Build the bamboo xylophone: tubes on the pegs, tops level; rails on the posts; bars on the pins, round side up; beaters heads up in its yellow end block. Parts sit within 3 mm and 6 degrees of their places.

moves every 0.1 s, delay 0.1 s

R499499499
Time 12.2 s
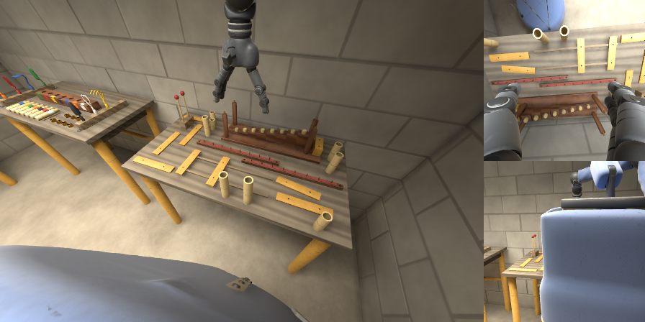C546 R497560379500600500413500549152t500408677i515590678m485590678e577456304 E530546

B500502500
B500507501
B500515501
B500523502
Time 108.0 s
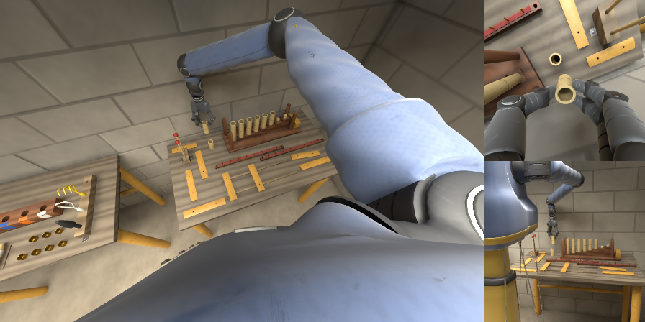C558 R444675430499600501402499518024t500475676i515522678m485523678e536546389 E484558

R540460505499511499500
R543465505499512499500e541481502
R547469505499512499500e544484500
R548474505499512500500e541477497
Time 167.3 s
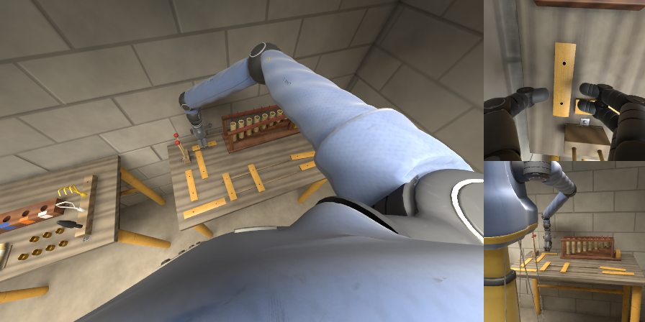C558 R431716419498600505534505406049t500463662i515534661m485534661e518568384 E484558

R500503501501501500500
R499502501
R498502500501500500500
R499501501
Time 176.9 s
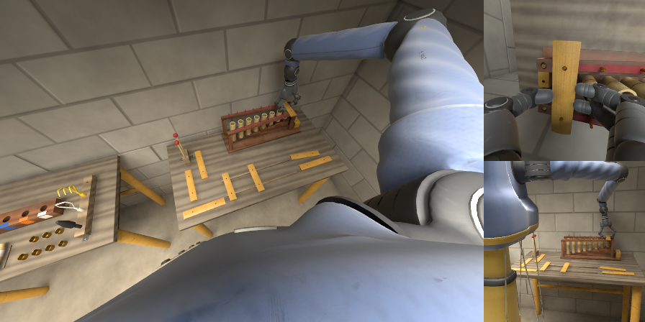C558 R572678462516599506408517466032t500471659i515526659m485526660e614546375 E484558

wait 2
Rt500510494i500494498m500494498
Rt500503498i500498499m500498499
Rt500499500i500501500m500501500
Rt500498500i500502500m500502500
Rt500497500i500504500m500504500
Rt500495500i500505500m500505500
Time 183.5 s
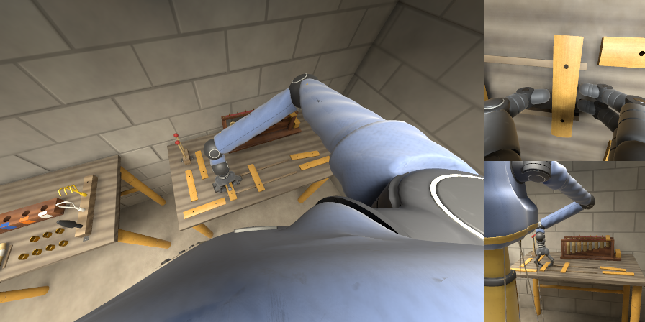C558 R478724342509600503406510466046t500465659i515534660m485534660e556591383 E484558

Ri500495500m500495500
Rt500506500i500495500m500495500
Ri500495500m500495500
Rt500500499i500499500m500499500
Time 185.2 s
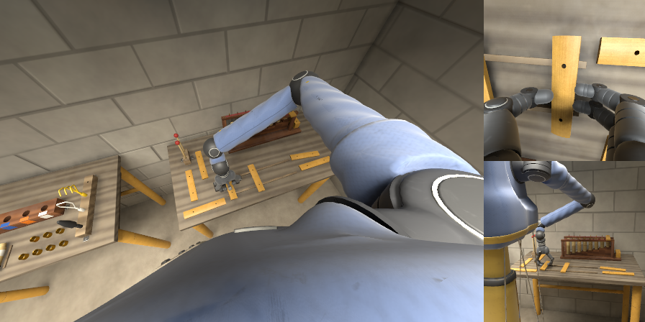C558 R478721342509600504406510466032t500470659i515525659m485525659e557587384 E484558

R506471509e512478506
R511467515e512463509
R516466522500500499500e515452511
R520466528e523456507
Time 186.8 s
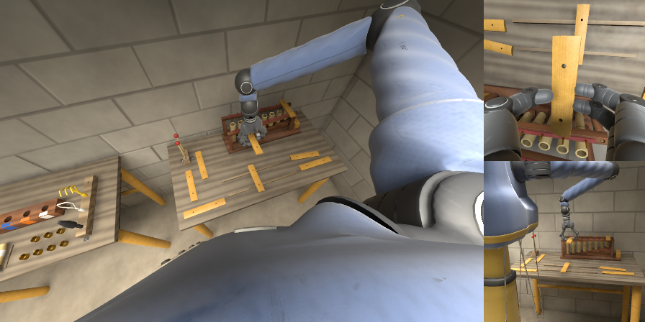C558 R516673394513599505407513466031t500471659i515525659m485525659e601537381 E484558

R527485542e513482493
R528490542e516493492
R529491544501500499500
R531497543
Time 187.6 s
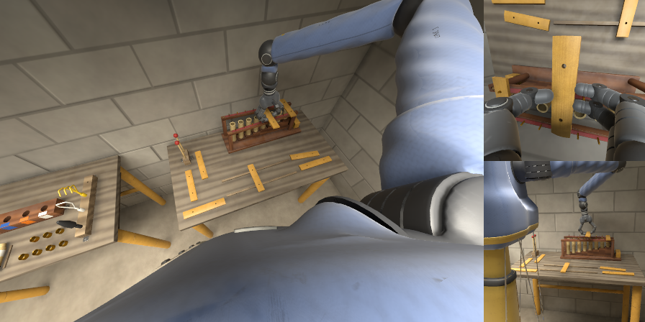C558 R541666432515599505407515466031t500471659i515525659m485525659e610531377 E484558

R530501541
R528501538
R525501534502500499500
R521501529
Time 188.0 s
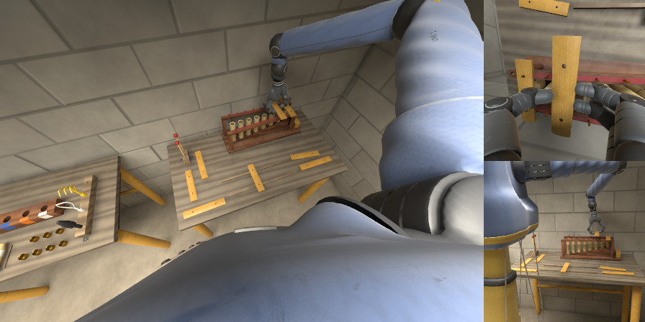C558 R554667450515599505407516466032t500471659i515525660m485525660e610533377 E484558

R514502520
R508504511
R503505504
R500505500
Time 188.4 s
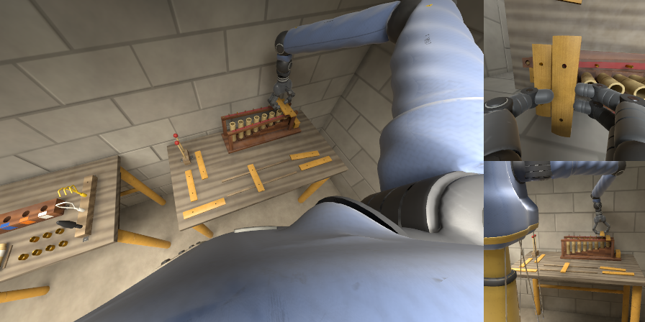C558 R560669458516599506407516466032t500471659i515525660m485526660e608535377 E484558

R499504498
R499502498
R499500499
hold
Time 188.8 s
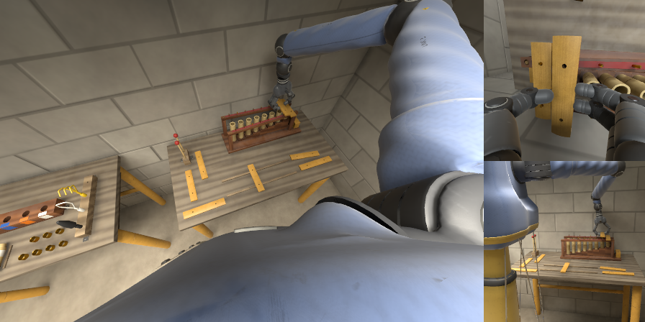C558 R560672458516599506407517466032t500471659i515525660m485526660e608537378 E484558

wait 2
R499498498
hold
R498498498
hold
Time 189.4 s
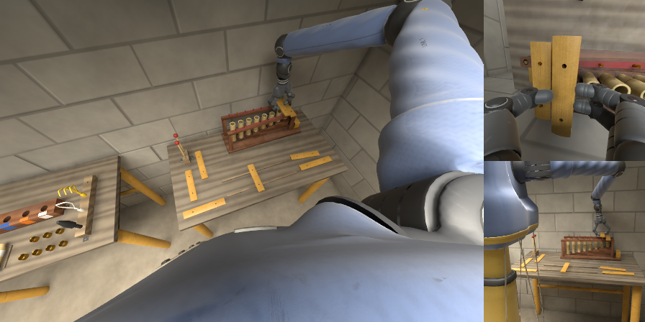C558 R560672458516599506407517466032t500471659i515525660m485526660e608537378 E484558

hold
hold
R498501497501500497500
R497504497503500494500
R496505498
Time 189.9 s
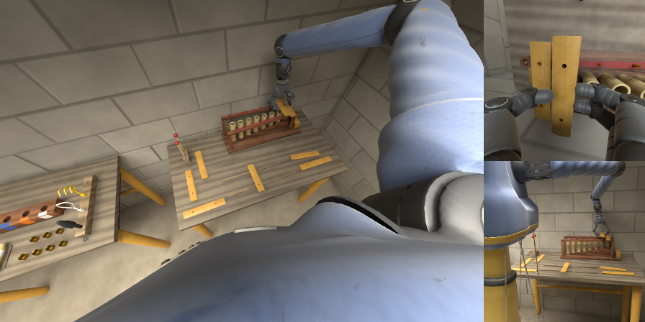C558 R559673458518598507408520466032t500471659i515525660m485526660e606537379 E484558

R498505498501501498500
R500508498
R500510498e491508504
R499510498
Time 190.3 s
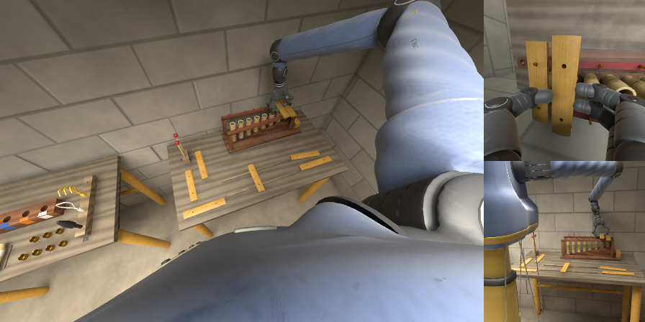C558 R559676458522597508408523468032t500471659i515525659m485526660e604539380 E484558

R499505499
hold
R499499498
hold
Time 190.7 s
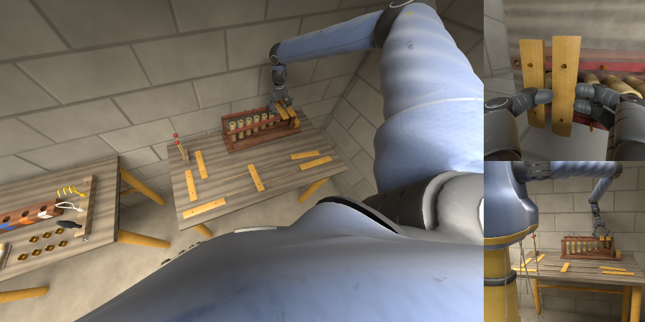C558 R559678458521597509408523468032t500471659i515525660m485526660e603539380 E484558

hold
Rt500507496i500496499m500496499
Rt500499500i500499500m500499500
Rt500498500i500501500m500501500
Rt500497500i500503500m500503500
R500499499t500497500i500505500m500505500
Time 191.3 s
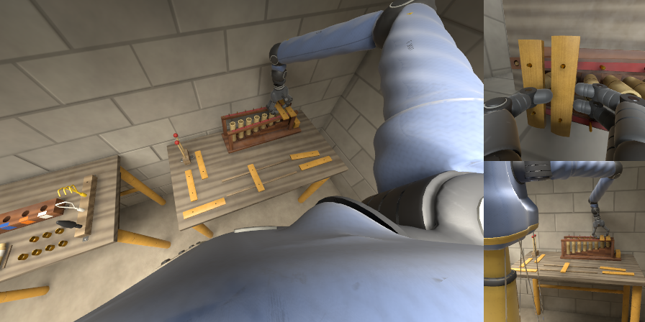C558 R559678458521597509408523468035t500469659i515526660m485526660e603539380 E484558

Rt500495500i500506500m500506500
Rt500497500
Rt500499500
hold
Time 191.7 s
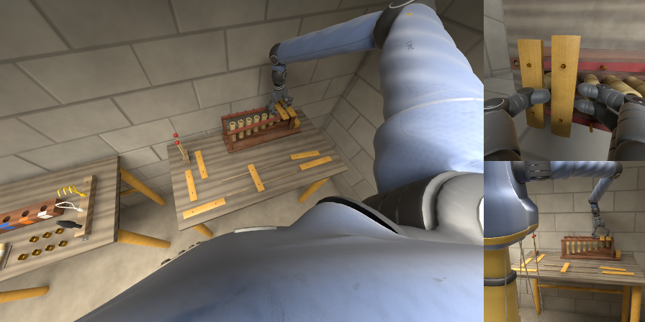C558 R559679458521597508408523468044t500465659i515532660m485532660e603539380 E484558

hold
R499491498t500498501i500503501m500503501
R499483497
R497478491500500501500t500498501
R493478483i500502501
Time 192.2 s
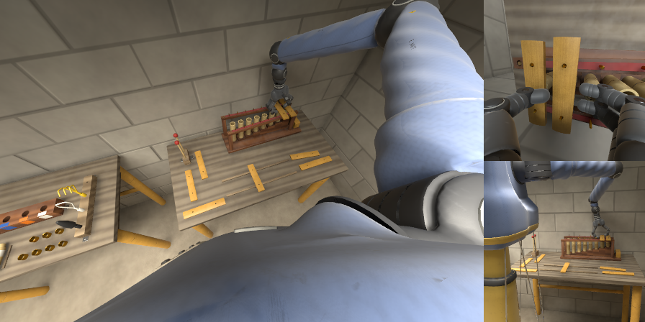C558 R559675457521597509408523468048t500464660i515534661m485534661e606536379 E484558

R488480470499500502500
R483483459498500503500e516491492
R481489452498499504500
R479496448497499504500
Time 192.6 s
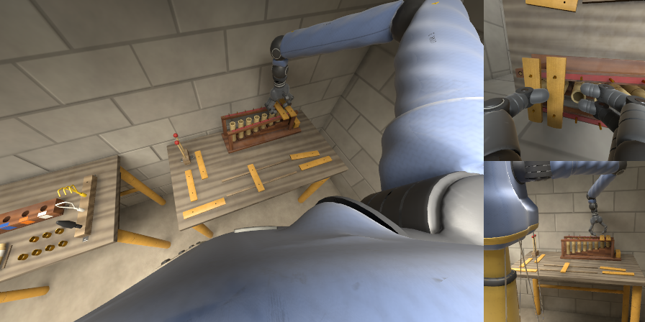C558 R553667444518598508408519467049t500463660i515535662m485535661e614532375 E484558

R479505447497500504500
R478511449497500504500e511508495
R479516451498500504500
R479520452498500504500
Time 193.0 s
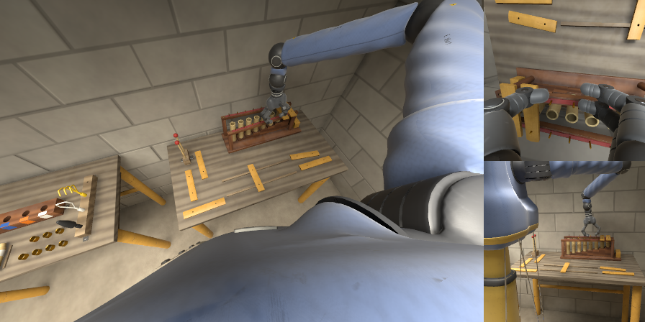C558 R544670422512599505407513466049t500463660i515536662m485535661e619535373 E484558

R479523452
R480525454e494516504
R480528454
R481529455
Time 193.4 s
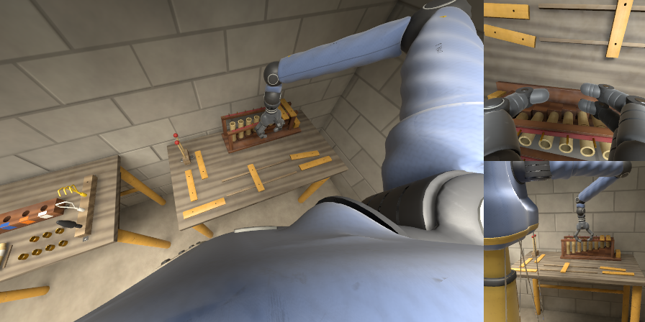C558 R536681403510599504407511466049t500463660i515536662m485535661e616541374 E484558

R482530456
R483531457
R485532456e488525505
R485531456e486525505
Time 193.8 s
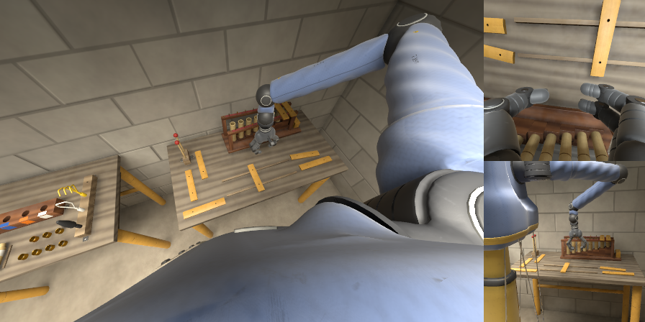C558 R529694384510599504407510466049t500463660i515536662m485535661e610552377 E484558

R485530457e484526505
R485530458e484529504
R487524463e486524503
R488519467e487521502
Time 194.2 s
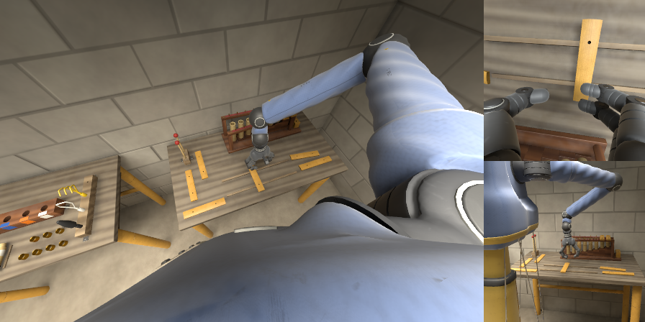C558 R523708366510599504407510466049t500463660i515536662m485535661e602563380 E484558

R491514474e491516501
R494509483e495511500
R497507491e500508499
R499506496e501505499
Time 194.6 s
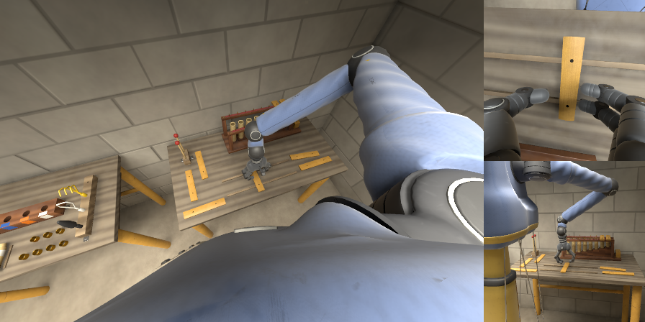C558 R520714357509599504407510466049t500463660i515536662m485535661e598569380 E484558

R499504499
R499502499
R499500499
hold
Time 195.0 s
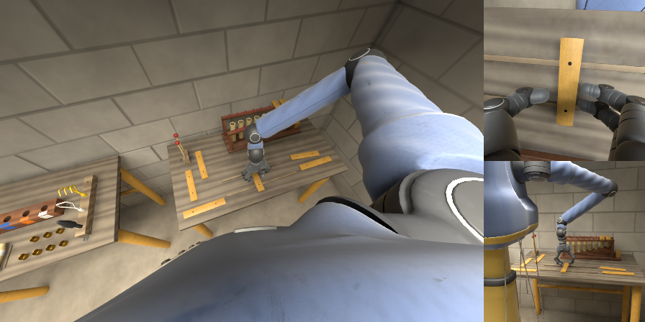C558 R520716357509600504407510466049t500463660i515536662m485535661e597570380 E484558

hold
R497505499t500501499
R495511499500501500500t500503499i500498500m500498500
R496514499t500502499i500498499m500499499
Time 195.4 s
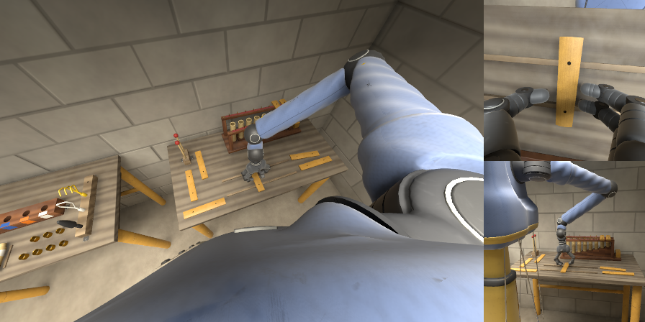C558 R519719357509600503406510466048t500464659i515535662m485535661e596572381 E484558

R498513499t500502499i500498499m500498499
R500510499t500505499i500496499m500496499
R501507499t500499500i500501500m500500499
R500503499i500500499m500501500
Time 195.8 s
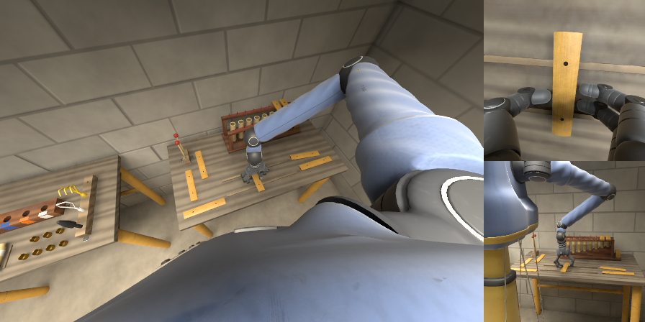C558 R519724357509600503406510467042t500468658i515532661m485532660e595575380 E484558

Rt500497500
hold
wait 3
R500499500
hold
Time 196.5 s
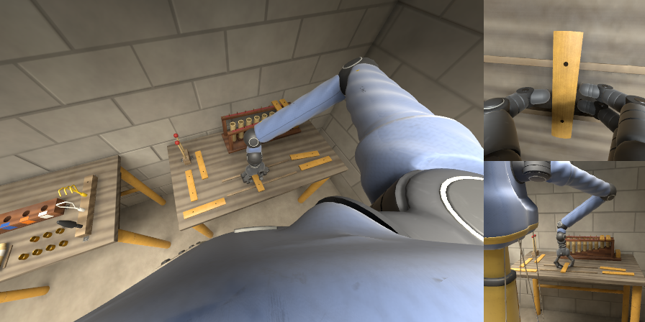C558 R519724357509600504406510467046t500465658i515533660m485534660e596576380 E484558

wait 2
Rt500504500i500495500m500495500
hold
Rt500504500m500495500
Rt500505500i500495500m500495500
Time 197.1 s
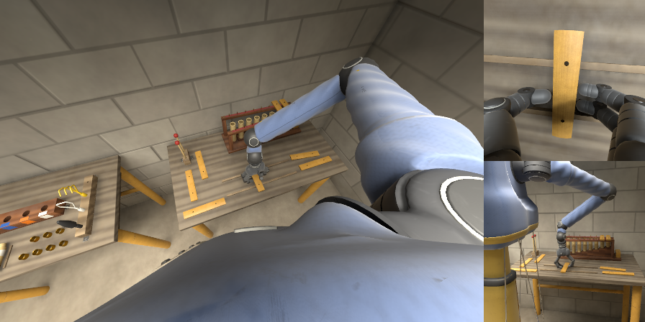C558 R519724357509600503406510467039t500468658i515529660m485530660e596576380 E484558

Ri500495500m500495500
Rt500499500i500500501m500499500
Rt500503498i500497498m500497498
Rt500509496i500494497m500493497
Rt500512495i500491496m500491496
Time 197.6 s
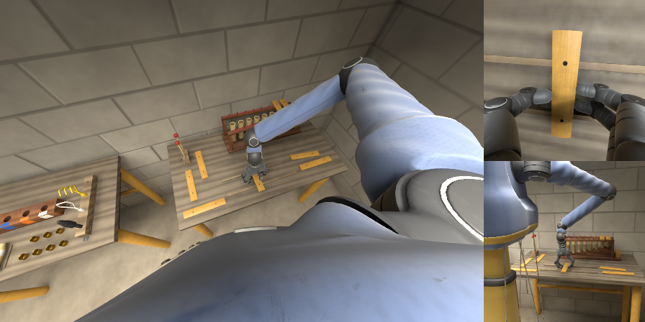C558 R519724357509600504406510467035t500469658i515527660m485527660e596576380 E484558

hold
Rt500512496i500490497m500490497
Rm500490497
Rt500512495
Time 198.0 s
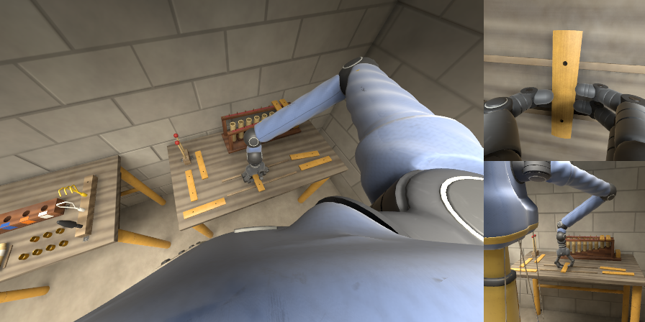C558 R519724358509599504406510467033t500471658i515526659m485526659e595575380 E484558

Rm500491497
hold
R500500499
R500497498
R500494498
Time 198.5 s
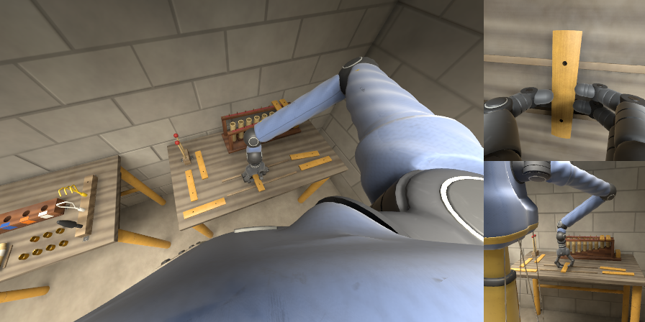C558 R519724358509599504406510466032t500471659i515525659m485525659e596575380 E484558

R499491499
R499486500e505490501
R500480500e505484502
R501474504
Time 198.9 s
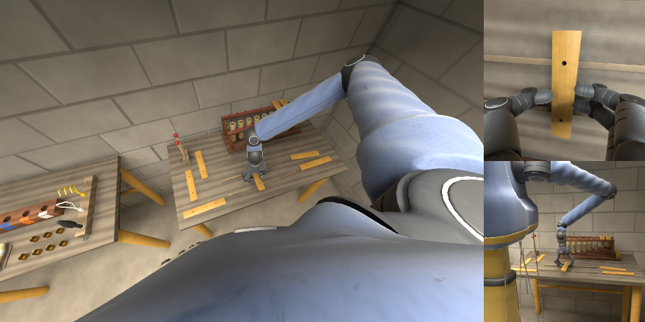C558 R519720357509600504406510467032t500470659i515525659m485525659e597571380 E484558

R502467511
R505462519
R508460526500500499500
R508459532e515468497
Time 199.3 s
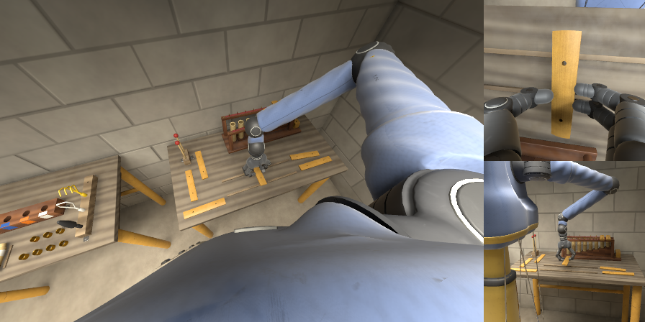C558 R521706364509600504406510467032t500470659i515525659m485525659e603560380 E484558

R509460534500500498500e514466498
R510461535e515469496
R511461535500500498500e515472495
R513461535e515475494
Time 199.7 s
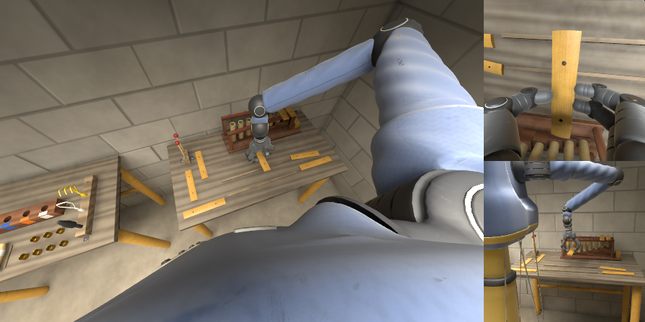C558 R525689379510599504406511466032t500470659i515525659m485525659e609547378 E484558

R514462535501500498500t500513493i500493498m500493498e515475493
R515465537e513478493
R515469539e509482494
R515474542500500498500e506486496
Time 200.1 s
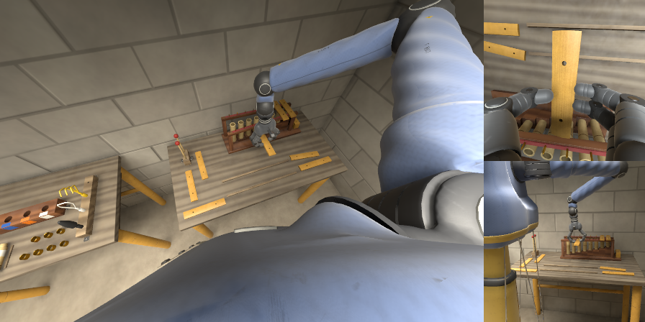C558 R531674395512599504407513466032t500471659i515525659m485525659e615536375 E484558

R514479547501500498500e503489498
R512487548e497495501
R512492550e493498503
R511496551501500498500e488500506
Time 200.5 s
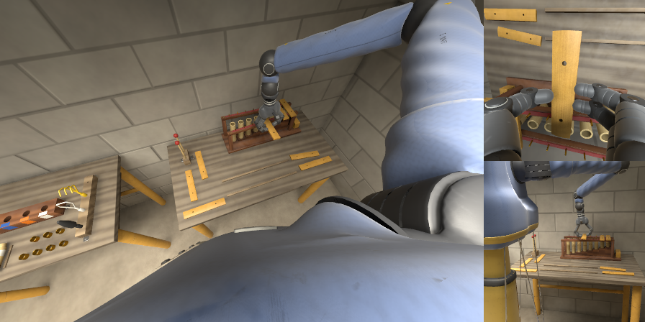C558 R538667416513599504407514466032t500471659i515525659m485525659e614532375 E484558

R511499550e486502507
R510500549502500499500e486504507
R511501546502500499500e483504508
R511501543e483506508
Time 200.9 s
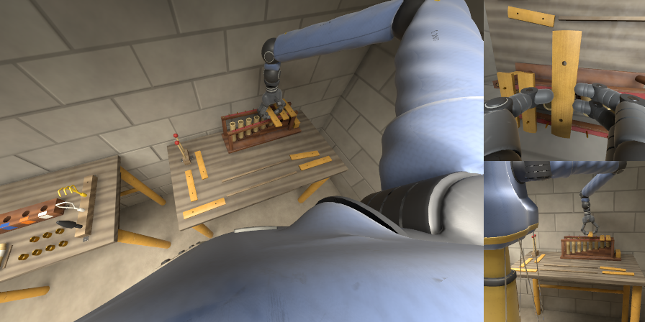C558 R543667438515599505407515466032t500471659i515525659m485525659e608533378 E484558

R509501536e485508507
R507502527e487508506
R504504516
R501505507
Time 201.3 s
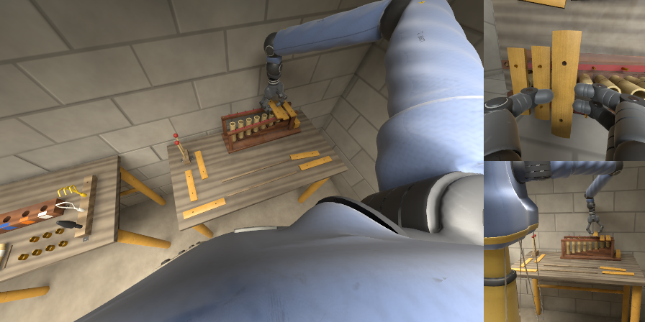C558 R547668452515599505407516466032t500471659i515525659m485525659e603534380 E484558

R500506501
R500505498
R500503498
hold
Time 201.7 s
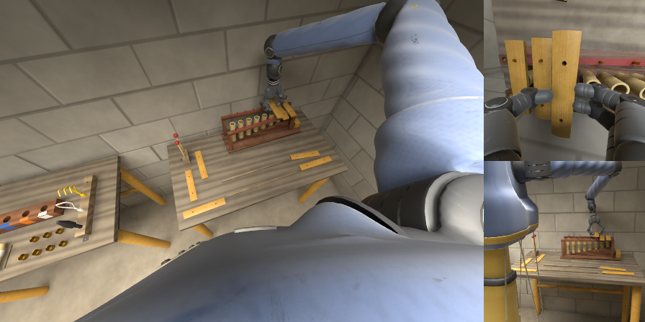C558 R547671454516599506407516466032t500471659i515525659m485525659e602536380 E484558

hold
hold
hold
R497500498502500497500t500514492i500493498
R495501497503500495500
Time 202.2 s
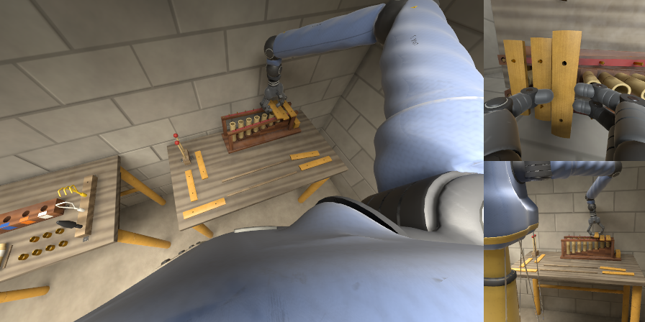C558 R547672454517598507407518467032t500471659i515525659m485525660e601536381 E484558

R495501497502500496500
R497501498
R499503498
R500505498
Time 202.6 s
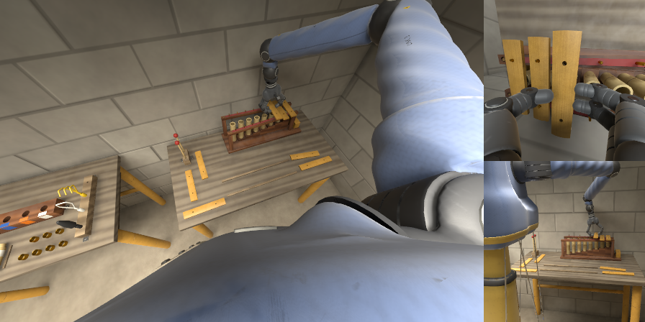C558 R546674453520598508408522467032t500471659i515525659m485525660e599537382 E484558

R500508499
R500510499
R499509498
R499505498
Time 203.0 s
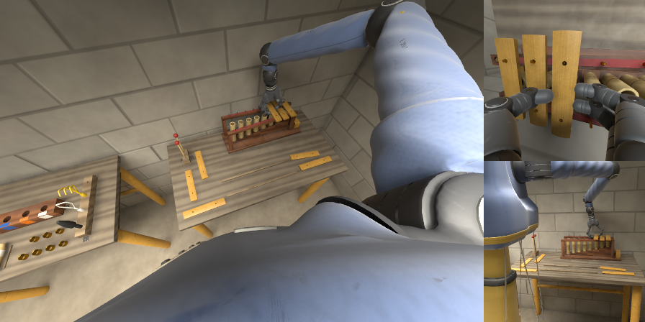C558 R546678453520598508408522467032t500471659i515525659m485525660e598540382 E484558

R499501499
hold
hold
Rt500507496i500496499m500496499
Rt500500499i500499500m500499500
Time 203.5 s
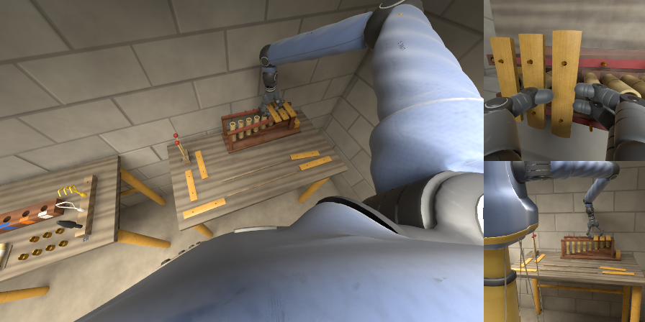C558 R546679454520598508408522467033t500470659i515525659m485525660e598540382 E484558

Rt500498500i500501500m500501500
Rt500497500i500503500m500503500
Rt500497500i500505500m500505500
Rt500495500i500506500m500506500
hold
Rt500498500m500503500
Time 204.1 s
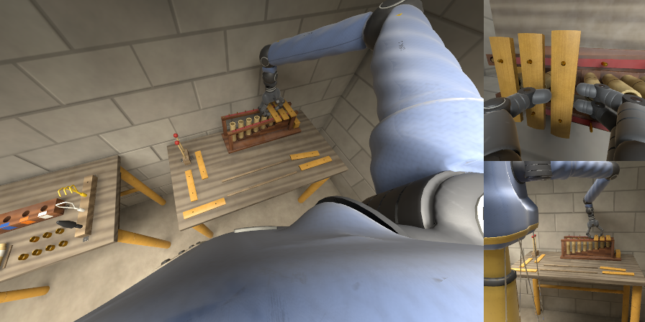C558 R546679453520598508408522467042t500466659i515530660m485530660e598540382 E484558

hold
Rt500501500i500501500
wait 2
R499491498500501500500t500498502i500503502m500503502
R500483497500502500500
